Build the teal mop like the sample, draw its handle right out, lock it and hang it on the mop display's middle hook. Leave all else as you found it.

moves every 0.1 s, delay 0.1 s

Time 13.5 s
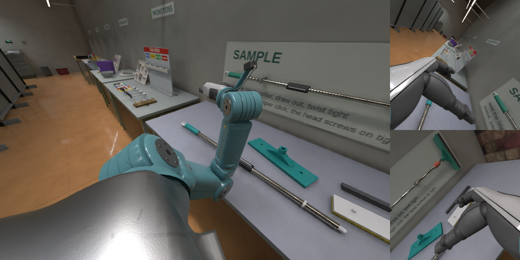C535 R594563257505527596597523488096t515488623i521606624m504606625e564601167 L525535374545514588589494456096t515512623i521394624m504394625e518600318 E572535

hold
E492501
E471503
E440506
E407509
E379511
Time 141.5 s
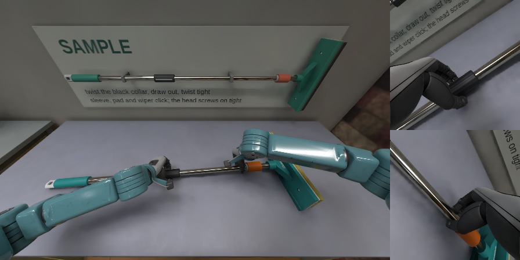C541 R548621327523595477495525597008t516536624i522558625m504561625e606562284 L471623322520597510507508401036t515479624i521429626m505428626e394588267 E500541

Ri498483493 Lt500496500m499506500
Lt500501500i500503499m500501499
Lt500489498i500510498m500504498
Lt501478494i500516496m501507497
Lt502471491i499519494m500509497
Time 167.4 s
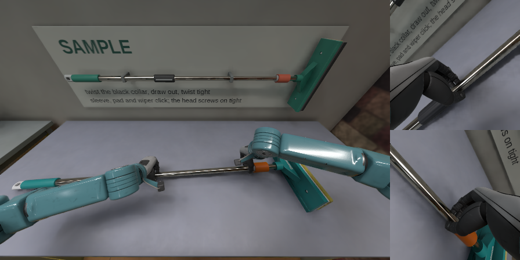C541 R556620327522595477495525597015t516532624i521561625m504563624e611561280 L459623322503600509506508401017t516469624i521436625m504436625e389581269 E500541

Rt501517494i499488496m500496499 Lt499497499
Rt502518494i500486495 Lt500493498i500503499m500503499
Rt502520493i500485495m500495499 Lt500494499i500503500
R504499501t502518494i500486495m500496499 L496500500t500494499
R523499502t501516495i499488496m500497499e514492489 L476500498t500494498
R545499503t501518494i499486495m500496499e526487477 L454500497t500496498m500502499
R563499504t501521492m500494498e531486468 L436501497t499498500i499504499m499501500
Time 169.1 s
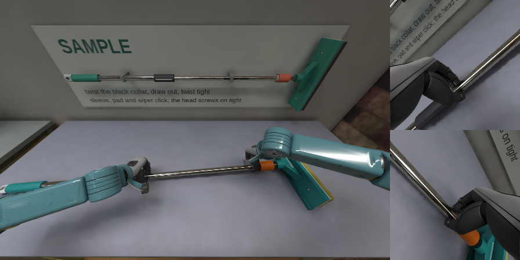C541 R561620327521595478495524597011t520536623i522561625m503564625e616559275 L447622320504600509505508400018t516470625i521437626m504436625e378573259 E500541

R540498502t496516494i498486495m501493497 L457501498m499500500
R500500499500500500500t492517494i496483494m501492497 L500500499500500500500
R493501499 L506501501
Rt495517493
R503496500t498517493 L498499499
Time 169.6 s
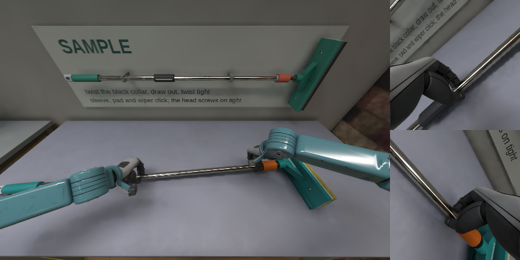C541 R564620327519596478491524597009t521538623i521561625m504563625e618559272 L443622319507599509501509400019t515469625i521436626m505436626e375570255 E500541

hold
Rt499515494i500487495m500494497
Rt499506498i500494499m500497499
Rt500499500i499500500m500501500
R500498500i499501500m500501500 Li500502500
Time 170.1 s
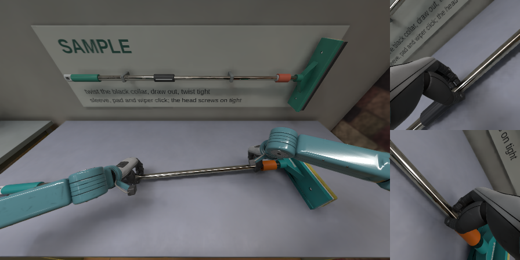C541 R564620327519596478492524597010t522537623i521561626m504563626e618559273 L443621319507599509502509400019t515470625i521436626m504436626e375570256 E500541

Rt499499500i500501500m500502500
Rt499498499i500501499m500502499
Rt499495500i500503499m500503499
Rt496486501i499509499m500509499
Rt494477501i499516499m500516499
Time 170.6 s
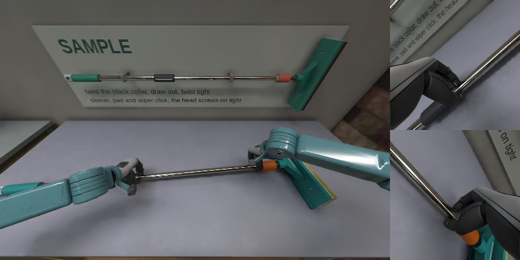C541 R564619327519596478492523597020t521533623i521567625m504569625e618559273 L443622319507599509502509400019t515470625i521436626m504436626e375570256 E500541

Ri499518499m500514500
Rt497490500i500509499m500505500
Rt498498500i501501500
Ri501497501
hold
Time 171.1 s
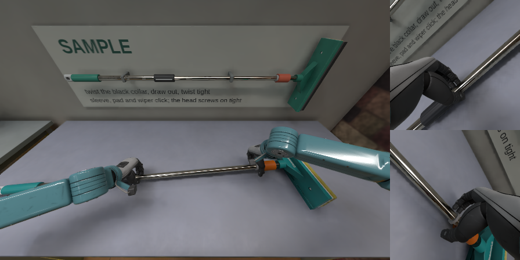C541 R564619327519596478492523597054t515513624i521582625m504581625e618559273 L444622319507599509502509400019t515470625i521436626m504436626e375571256 E500541

hold
Ri500499500
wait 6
R502499500
R505498501500500501500
R510496503500501503500
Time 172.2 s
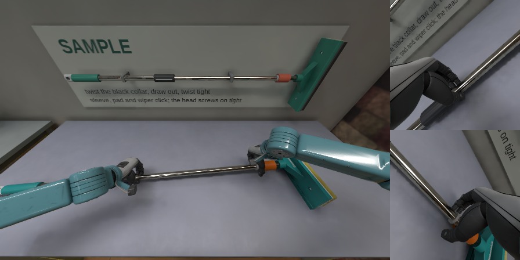C541 R565619327519596478492524597053t515513624i521580625m504581625e618558272 L444622319507599509502509400019t515470625i521436626m504436626e375571256 E500541

R514495504500502504500
R517494504499502504500
R517494504499502504500
R517494505500502504500
R514496504500501503500
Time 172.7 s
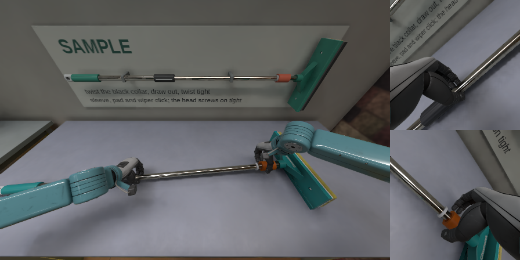C541 R573616329511597477494524597053t515513624i521580625m504581625e623556267 L444622319507599509502509400019t515470625i521436626m504436626e375570256 E500541

R509497502500501502500
R505498501
hold
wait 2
R500501500
R501502500499500501500t501511500i500493500m500497500 L500500500500499501500
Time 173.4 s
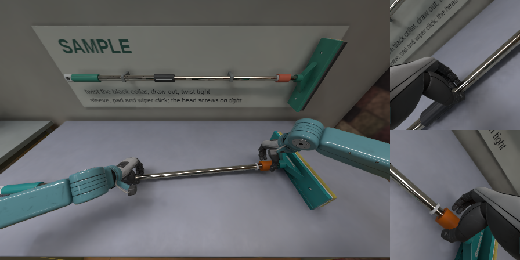C541 R575615330509597477494523597053t515513624i521580625m504581625e624555265 L444622319507599509502509400019t515470625i521436626m504436626e375570256 E500541

R503504499t500502500i500498500m500498500 L501501500500497502500
R505504499t500507500i500495500m500497500 L502502500500495503500t501496499i500503499
R506505499t501519496i500487498m500492499 L502503499500496502500t502487496i499508498m500504499
R505505500t500503500i500495500m500496500 L502503499500497502500t503477491i499514495m500507497
R503503500t500496500i500501500m500496500 Lt505469487i499520493m500510496
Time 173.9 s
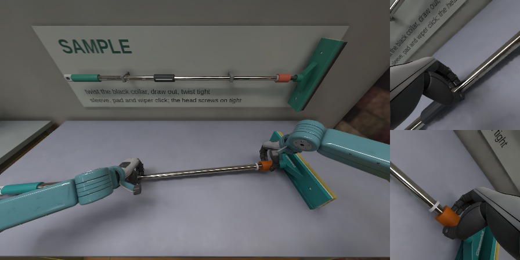C541 R577617330508597476494524597035t516523624i521573625m504575625e625555264 L444622319504600509507509401016t515468624i521437626m504436625e378574258 E500541

R502503500t500503500i500496500m500500501 Lt505467485i499523491m500512495
R501501500500499500500t502521495i499486497m500494499 Lt506465482i499525489m500513494
R500500500t503535488i499477493m500490497 Lt506463481i499526488
Rt504538485i499474491m500488496 Lm501513494
R499500500t504538485i499472491m501487496
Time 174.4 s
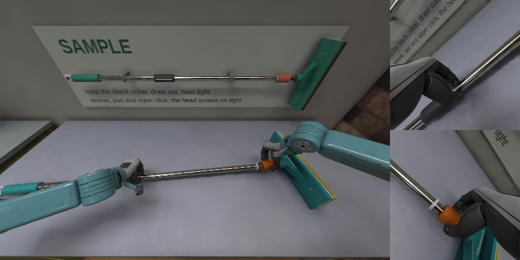C541 R578618330508597476493524597033t515524624i521571625m504572625e625555264 L444622319502600509508509401014t514466624i520437626m503437625e378574258 E500541

R496500500m501487496
R494500500
R492500499t504538484i499473490e497498505
R492500499
R494500500
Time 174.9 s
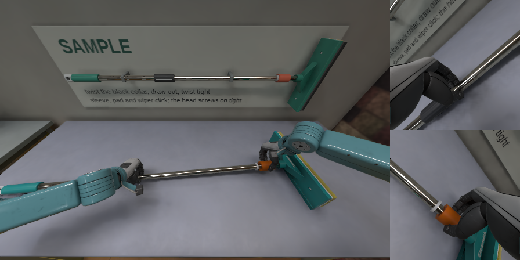C541 R575618330508597476493524597032t515524624i521571625m504572625e624555265 L444623319502600509508509401014t514466624i520437626m504437625e378574258 E500541

R496501500
hold
hold
hold
R499500500 L501501500
R498500500 L502501500
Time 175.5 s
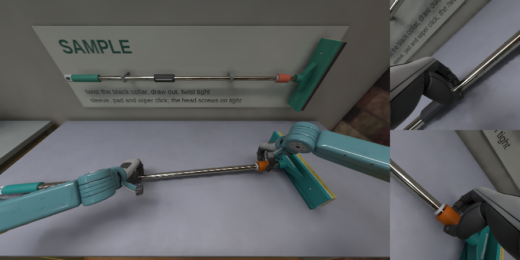C541 R574618330508597476493524597032t515524624i521571625m504572625e624556266 L444623319502600509508509401014t514466624i520437626m504437625e378574258 E500541

R496500500 L504500501
R495500500 L507500501
R493501500 L509500501
R490501499 L510500500
R488500499 L512500500
